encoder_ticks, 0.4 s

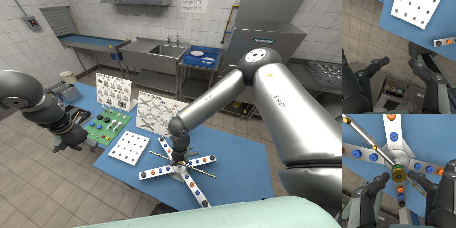R joints 104 12 -128 124 -57 -7 -100, 363 -86 152, 2 -7 -100, 43 -90 7, 37, tips 0 -28 145, 23 96 135, 0 26 147, -23 102 129. L joints 136 60 -129 135 -81 14 -122, 391 320 334, 2 9 -100, -18 -98 -9, 38, tips 0 29 145, 23 -102 129, 0 -27 146, -23 -102 130. Torso joints 914. Base. Head -7 47. Camera 134 -7 781, 68 -8 -73, -12 -99 0
3234,2182,587,3461,1401,1966,915,37,0,-28,145,23,96,135,0,26,147,-23,102,129,3590,2727,584,3581,1128,2203,662,38,0,29,145,23,-102,129,0,-27,146,-23,-102,130,914,0,0,2048,1973,2582

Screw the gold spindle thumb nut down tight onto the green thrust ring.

3255,2187,557,3491,1450,1924,343,32,0,-25,145,23,103,129,0,23,147,-23,102,129,3591,2727,584,3581,1127,2204,661,38,0,29,145,23,-102,129,0,-27,146,-23,-103,129,914,0,0,2048,1973,2582
